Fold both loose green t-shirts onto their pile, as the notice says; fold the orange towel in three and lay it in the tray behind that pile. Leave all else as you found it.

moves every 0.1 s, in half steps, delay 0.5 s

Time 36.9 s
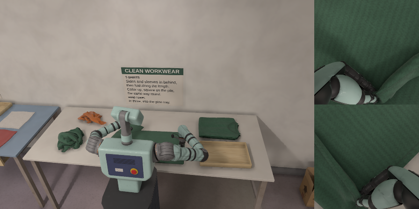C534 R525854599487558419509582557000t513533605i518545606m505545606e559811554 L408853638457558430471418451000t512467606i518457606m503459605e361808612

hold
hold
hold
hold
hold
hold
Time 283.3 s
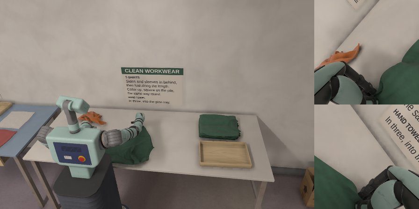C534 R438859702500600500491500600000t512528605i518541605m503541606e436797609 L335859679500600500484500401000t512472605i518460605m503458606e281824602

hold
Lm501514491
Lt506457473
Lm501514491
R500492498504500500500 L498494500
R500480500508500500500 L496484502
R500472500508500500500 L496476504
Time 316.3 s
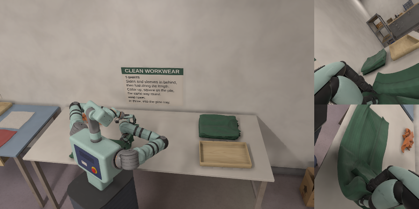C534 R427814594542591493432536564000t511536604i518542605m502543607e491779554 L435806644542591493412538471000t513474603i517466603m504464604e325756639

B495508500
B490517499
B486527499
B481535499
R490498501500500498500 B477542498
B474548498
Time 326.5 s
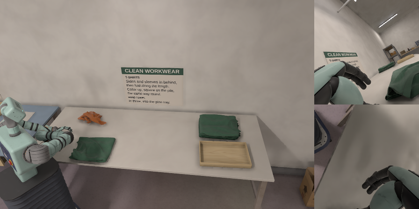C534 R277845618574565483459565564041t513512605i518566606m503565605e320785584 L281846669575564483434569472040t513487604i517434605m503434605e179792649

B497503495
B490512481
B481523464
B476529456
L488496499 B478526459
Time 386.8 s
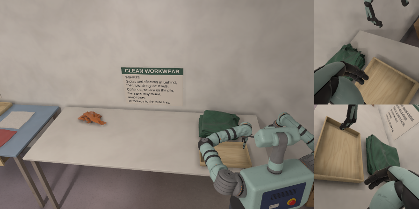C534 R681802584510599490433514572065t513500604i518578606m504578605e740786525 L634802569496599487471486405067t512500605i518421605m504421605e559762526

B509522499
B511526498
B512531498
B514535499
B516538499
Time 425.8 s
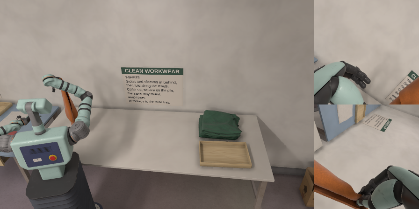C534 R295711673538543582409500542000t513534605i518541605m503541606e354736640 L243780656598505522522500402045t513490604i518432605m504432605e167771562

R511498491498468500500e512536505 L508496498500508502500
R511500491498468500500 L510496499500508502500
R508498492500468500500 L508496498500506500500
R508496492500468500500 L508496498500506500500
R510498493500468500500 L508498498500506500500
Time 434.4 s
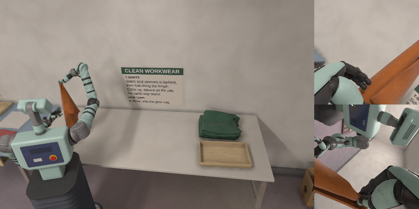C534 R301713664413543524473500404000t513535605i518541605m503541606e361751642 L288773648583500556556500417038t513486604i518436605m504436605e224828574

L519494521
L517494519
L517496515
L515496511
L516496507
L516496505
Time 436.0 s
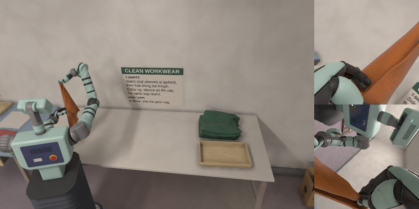C534 R301713664413543524473500404000t513535605i518541605m503541606e361751642 L299772655583499556556500417038t513486604i518436605m504436605e233825582

hold
hold
hold
hold
hold
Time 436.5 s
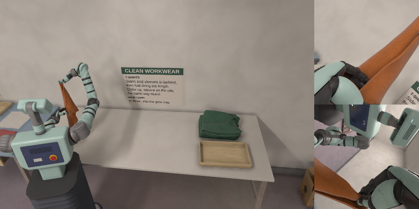C534 R301713664413543524473500404000t513535605i518541605m503541606e361751642 L301772656583500556556500417038t513486604i518436605m504436605e234825583

hold
hold
hold
hold
hold
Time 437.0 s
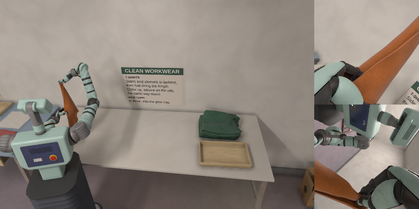C534 R301713664413543524473500404000t513535605i518541605m503541606e361751642 L301772656583500556556500417038t513486604i518436605m504436605e234825583

hold
hold
hold
hold
hold
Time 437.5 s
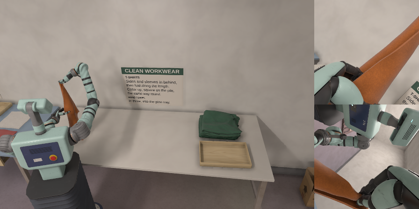C534 R301713664413543524473500404000t513535605i518541605m503541606e361751642 L301772656583500556556500417038t513486604i518436605m504436605e234825583

hold
hold
hold
hold
hold
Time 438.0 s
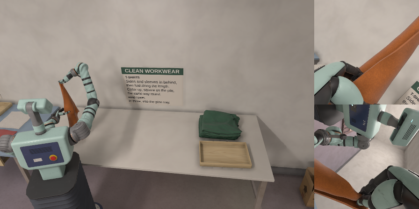C534 R301713664413543524473500404000t513535605i518541605m503541606e361751642 L301772656583500556556500417038t513486604i518436605m504436605e234825583

hold
hold
Lt500496500i500504500m500504500
Lt500495500i500505500m500505500
Lt500495500
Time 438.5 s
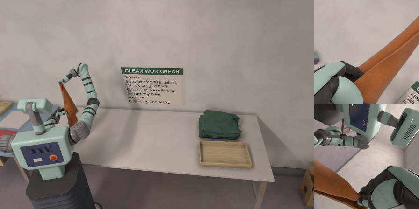C534 R301713664413543524473500404000t513535605i518541605m503541606e361751642 L301772656583500556556500417038t513486604i518436605m504436605e234825583

Lt500496500i500505500m500505500
Lt500496500i500504500m500505500
Lt500496500i500504500m500505500
Lt500496500i500505500m500505500
Lt500496500m500505500
Lt500496500i500505500m500505500
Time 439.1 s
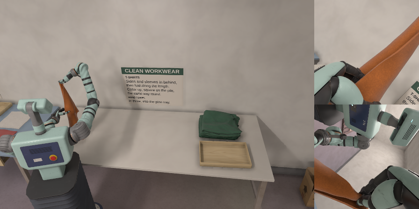C534 R301713664413543524473500404000t513535605i518541605m503541606e361751642 L301772656583500556556500417028t513481604i518441605m504441605e234825583

Lt500496500i500505500m500505500
Lt500495500i500505500m500505500
Lt500495500i500505500m500505500
Lt500495500i500505500m500505500
Lt500495500i500505500m500505500
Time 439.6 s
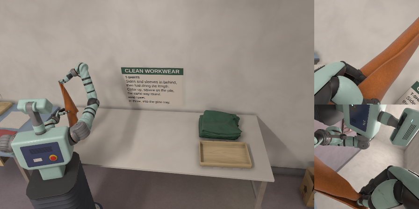C534 R301713664413543524473500404000t513535605i518541605m503541606e361751642 L301772656583500556556500417015t513476605i518448605m504449605e234825583

Lt500495500i500506500m500505500
Lt500494500i500506499m500506500
Li500507498m500506499
Lt501485495i499510497m500506497
Lt503468485i497520490m501512492
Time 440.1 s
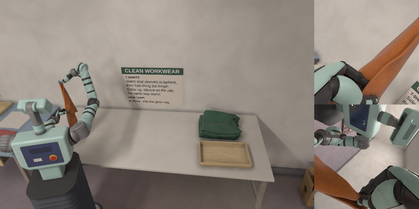C534 R301713664413543524473500404000t513535605i518541605m503541606e361751642 L301772656583500556556500417003t513470605i518454606m504456606e234825583

Lt506456473i495529483m501517489
Lt507455471i495529482m502517489
hold
hold
hold
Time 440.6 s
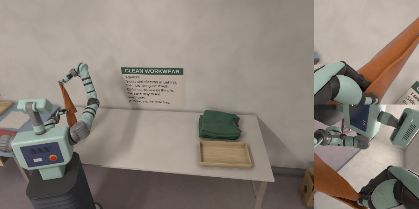C534 R301713664413543524473500404000t513535605i518541605m503541606e361751642 L301772656583500556556500417000t513470606i518457606m503458607e234825583

hold
hold
L489498487
L479498477
L475496475
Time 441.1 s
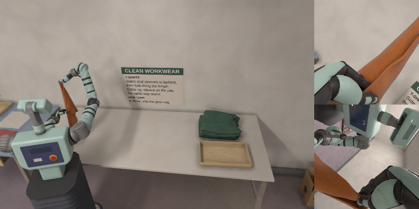C534 R301713664413543524473500404000t513535605i518541605m503541606e361751642 L301772656583499556556500417000t513469606i518458606m503459606e234825583

L473496476500502502500
L465494484498506504500
L452492493496508506500e440486507
L448490497496512508500e427478512
L446488497496512508500e423472508
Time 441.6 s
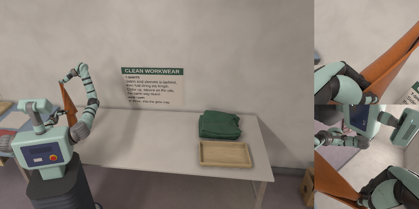C534 R301713664413543524473500404000t513535605i518541605m503541606e361751642 L299773653583500556556500417000t513469606i518458606m503459606e233826581

L448488495496512508500e422468504
L452488495498512506500e426466498
L470492494498508504500
hold
hold
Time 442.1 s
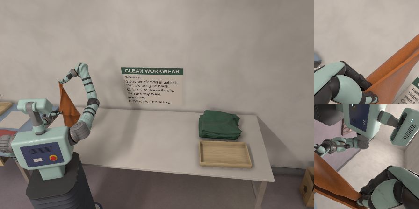C534 R301713664413543524473500404000t513535605i518541605m503541606e361751642 L287771650587505549550500413000t513469605i518458606m503459606e221824580

hold
hold
hold
hold
hold
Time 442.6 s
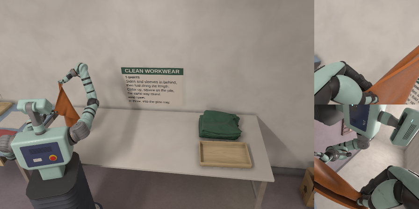C534 R300713664413543524473500404000t513535605i518541605m503541606e361751642 L279770649590510543543500410000t513469605i518457606m503459606e206818580

hold
hold
hold
hold
hold
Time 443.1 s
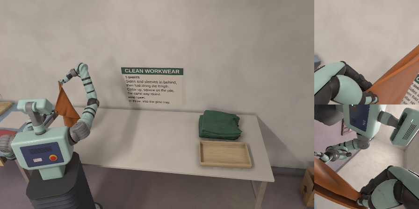C534 R300713664413543524473500404000t513535605i518541605m503541606e361751642 L279770649590510543543500410000t513469605i518457606m503459606e206818580

hold
hold
hold
hold
hold
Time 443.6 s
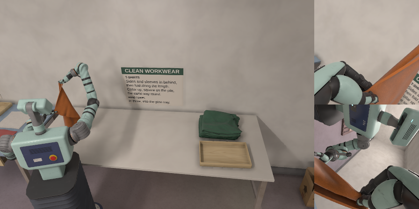C534 R300713664413543524473500404000t513535605i518541605m503541606e361751642 L279770649590510543543500410000t513469605i518457606m503459606e206818580

hold
hold
hold
hold
hold
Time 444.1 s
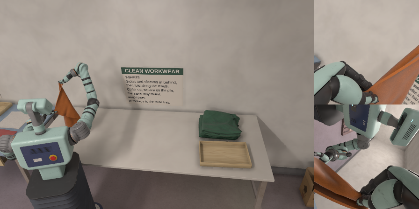C534 R300713664413543524473500404000t513535605i518541605m503541606e361751642 L279770649590510543543500410000t513469605i518457606m503459606e206818580

hold
hold
hold
hold
hold
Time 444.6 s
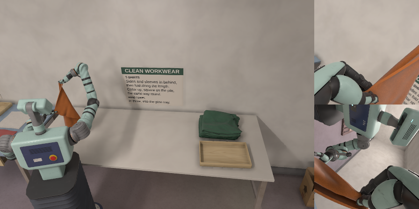C534 R300713664413543524473500404000t513535605i518541605m503541606e361751642 L279770649590510543543500410000t513469605i518457606m503459606e206818580

hold
hold
hold
hold
hold
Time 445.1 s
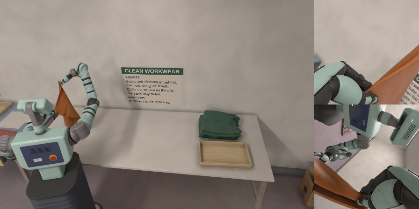C534 R300713664413543524473500404000t513535605i518541605m503541606e361751642 L279770649590510543543500410000t513469605i518457606m503459606e206818580

hold
hold
hold
hold
hold
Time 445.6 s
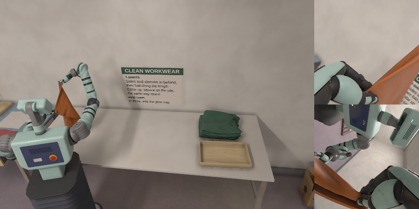C534 R300713664413543524473500404000t513535605i518541605m503541606e361751642 L279770649590510543543500410000t513469605i518457606m503459606e206818580

R506496498492510502500 L492490502502498508500
R508498502486520505500 L484480505501498516500
R510498505484524507500 L482476505501500518500
R510500503484524507500 L484476505501500520500
R508500502484524507500 L484474507501500520500
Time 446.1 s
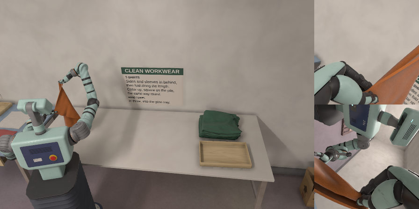C534 R300713664413543524473500404000t513535605i518541605m503541606e361751642 L279770649590510543543500410000t513469605i518457606m503459606e206818580

R506500502484526507500 L484474507503500518500
R506500502482526507500 L484474505503498518500
R506502502482524507500e500528498 L484474505501498520500
R506500502483524509500 L484474505501500520500
R506498502483524509500 L484476505501500520500
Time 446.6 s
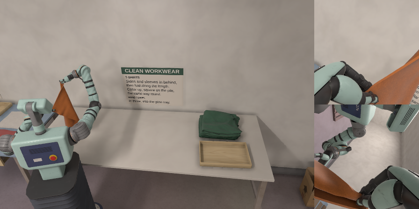C534 R302713666416542535456485412000t513535605i518541605m503541606e363758642 L275765651587523544543507410000t513469605i518458606m503459606e201810586

R506498502484524507500t506540473 L486476505501500520500
R506500502484524507500 L486474505501500518500
R506500502482524507500 L486474505501500518500
R506498502482526507500 L486476505501498520500
R504500504484526507500 L486476505501498520500
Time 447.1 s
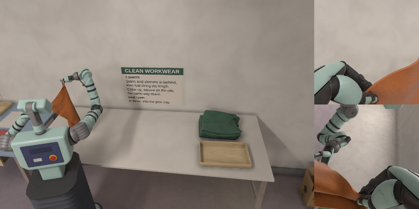C534 R304714668424544548437466431000t513535605i518541605m503541606e366766641 L270759654580540545542517411000t513469605i518458606m503459606e193796593

R504500502484524507500 L486474505501500518500
R504500502484524507500 L486474505503500518500
R504500504484526507500 L486474505503500520500
R504498502484524507500 L486474505501500520500
R504498502484524507500 L488474505501500520500
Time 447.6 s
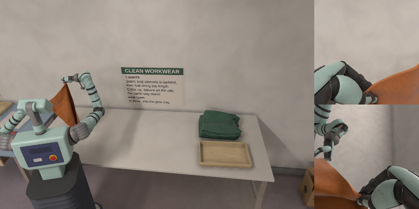C534 R306715670433548557426453452000t513535605i518542605m503541606e369770640 L266754656572552546539524411000t513469605i518458606m503459606e190786596

R504500502484526507500e504502498 L488474505501498520500
R502500502484526507500 L490474507501498518500
R502500504484524507500 L490474507501500518500
R502500504482524507500 L488474505501500518500
R502500504482526507500 L488474505503500520500
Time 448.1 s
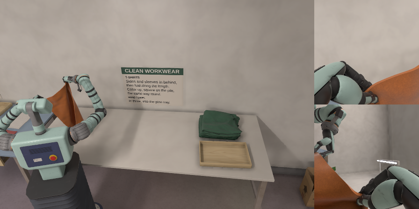C534 R307716672445554563421441481000t513535605i518542605m503540606e373771639 L261748658560565546533533411000t513469605i518458606m503459606e186773599

R502500502484526507500i496472482 L490474505503500520500
R502502502484524507500 L490474505501498520500
R502502502484524507500e498490502 L492474506501498518500
R502500504484526507500 L492474508501500518500
R500500504484526507500 L490474505501500520500
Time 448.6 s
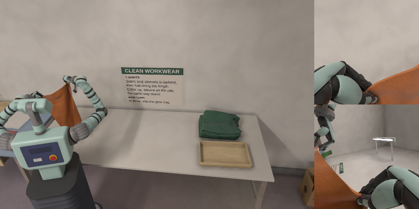C534 R308717674457562565424436511000t514535605i518542605m503540606e375769639 L257742661547575547527539412000t513469605i518458606m503459606e186763600

R500502502484524507500 L490472505501500520500
R502502502484524507500 L492472506501500518500
R502500502484526507500 L492474508503498518500
R500500504484526507500 L492472508503498520500
R498502504482524507500 L494472506501500520500
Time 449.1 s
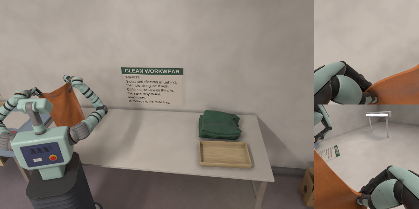C534 R308718676467569564433435536000t514536605i518542606m503540606e376766639 L255736663534581548520543412000t513469605i518457606m503459606e187756602

R498502504482524507500 L494474506501500518500
R500502504484526507500 L494472508503500518500
R500502502484526507500 L494472508503500520500
R498502502484526507500e484476503 L494472506501500520500
R498502502484522507500 L496474506501498518500
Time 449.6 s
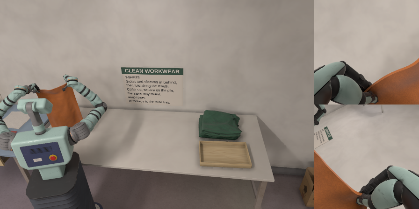C534 R309720677477578558451440563000t514536604i518543606m503539605e375758640 L251729666516586549511547413000t513469605i518457606m503459606e190747603

R500500500490514503500 L498484502
R500498498 L500492498502500504500
hold
hold
hold
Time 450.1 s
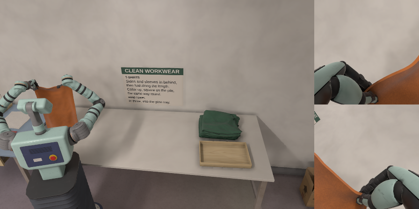C534 R308722679484585550470448580000t515536604i518543606m503539605e373751640 L249723669502587549504549413000t513469605i518457606m503459606e193741605

hold
hold
R500496496
L502496496
hold
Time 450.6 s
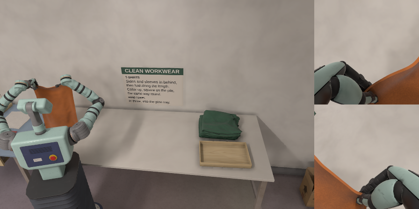C534 R308722679485587548474450583000t515536604i518543606m503539605e372749640 L249722669499586550502550414000t513469605i518457606m503459606e194740605

hold
hold
hold
B500499500
B499494497
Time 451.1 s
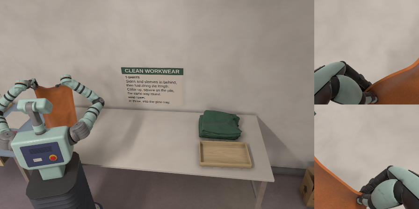C534 R308722679485587548474450582000t515536604i518543606m503539605e372749641 L249722669499586550502550414000t513469605i518457606m503459606e194740605

B499485493
B498475489
B496465485
B495457481
B494450477
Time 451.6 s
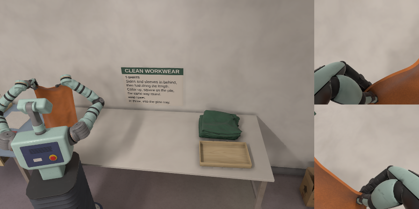C534 R308722679485587548474450583000t515536604i518543606m503539605e372749641 L249722669499586550502550414000t513469605i518457606m503459606e194740605

B494444474
B493439473
B492436471
B492434470
B492433470
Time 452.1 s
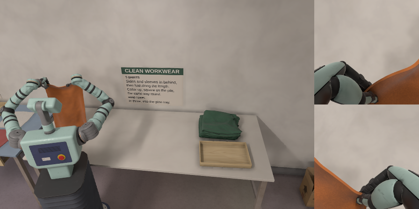C534 R334722679488587549479450584000t515536604i518543606m503539605e393749638 L274722673501587550497550414000t513469605i518457606m503459606e213739611

B492433470
B492436471
B493440472
B494445475
B494450478
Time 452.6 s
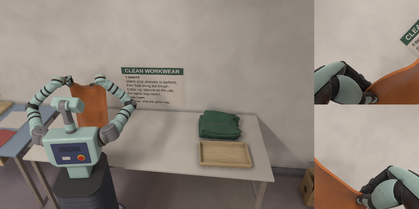C534 R383722675493587550488450586000t515536604i518543606m503539605e435749628 L323722675507586550488550414000t513469605i518457606m503459606e254740621

B495458481
B497467485
B498476489
B498485493
hold
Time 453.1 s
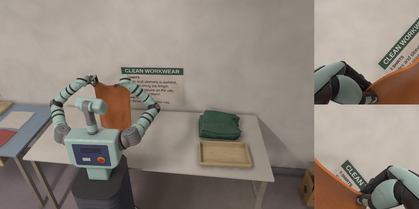C534 R434722665499587550498450586000t515536604i518543606m503539605e484749611 L375722672512587549478550416000t513469605i518457606m503459606e303740626

hold
hold
hold
hold
hold
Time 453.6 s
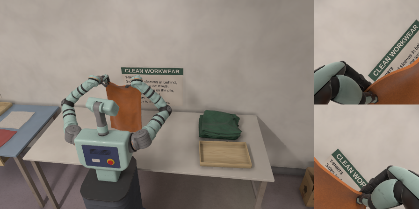C534 R451722661500587550501450587000t515536604i518543606m503538605e498749605 L391722670514587548475550417000t513469605i518457606m503459606e317740626

hold
hold
hold
hold
hold
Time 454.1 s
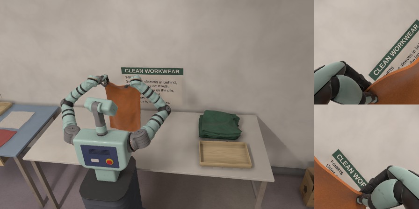C534 R449722661501587550501450587000t515536604i518543606m503538605e498749605 L390722670514587548475550417000t513469605i518457606m503459606e318740627

hold
hold
hold
hold
hold
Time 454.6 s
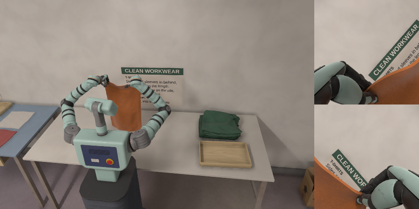C534 R449722661501587550501450587000t515536604i518543606m503538605e498749605 L390722670514586548475550417000t513469605i518457606m503459606e318740627

hold
hold
hold
hold
hold
